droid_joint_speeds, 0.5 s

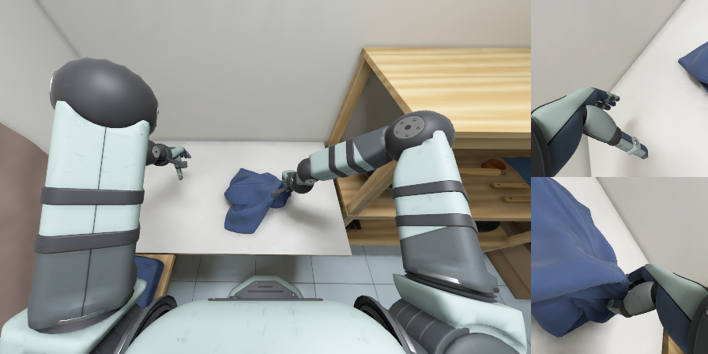R joints 111 12 38 106 33 28 -12, 518 -84 38, 0 -1 -100, 99 14 0, 11, tips 13 25 105, 18 49 106, 4 48 106, -10 47 102. L joints 131 -11 -37 109 -38 12 -1, 536 299 151, -1 0 -100, -100 0 1, 81, tips 13 10 103, 18 -89 104, 3 -89 105, -11 -90 102. Torso joints 676. Base. Head 0 54. Camera 128 0 659, 58 0 -82, 0 -100 0

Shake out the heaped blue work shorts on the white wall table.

[0.00, 0.00, 0.00, 0.00, 0.00, 0.00, 0.00, 1.00, 0.002, 0.028, -0.006, -0.001, -0.019, -0.006, 0.000, -0.016, -0.002, 0.000, -0.013, 0.000, 0.00, 0.00, 0.00, 0.00, 0.00, 0.00, 0.00, 0.00, 0.000, 0.000, 0.000, 0.000, 0.000, 0.000, 0.000, 0.000, 0.000, 0.000, 0.000, 0.000, 0.000, 0.000, 0.000, 0.000, 0.00, 0.00]
